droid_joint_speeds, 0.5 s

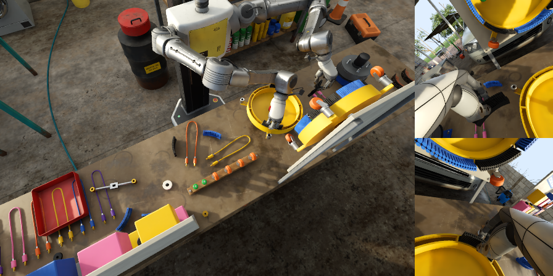R joints 106 13 -99 89 80 -93 142, 641 99 119, 2 -1 -100, 70 -72 2, 5, tips 17 39 134, 26 60 136, 6 60 135, -11 47 60. L joints 55 91 -53 129 59 -72 75, 592 401 193, 0 0 -100, -97 -25 0, 5, tips 17 -40 134, 25 -61 135, 6 -60 135, -11 -47 60. Torso joints 683. Base. Camera 939 -448 1024, -39 21 -90, 48 88 0

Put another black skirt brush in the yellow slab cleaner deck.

[0.00, 0.00, 0.00, 0.00, 0.00, 0.00, 0.00, 0.93, 0.002, -0.042, 0.016, 0.005, 0.024, 0.009, 0.000, 0.019, 0.010, 0.000, 0.000, 0.000, 0.00, 0.00, 0.00, 0.00, 0.00, 0.00, 0.00, 1.00, -0.002, 0.000, 0.000, 0.000, 0.000, 0.000, 0.000, 0.000, 0.000, 0.000, 0.000, 0.000, 0.000, 0.000, 0.000, 0.000]
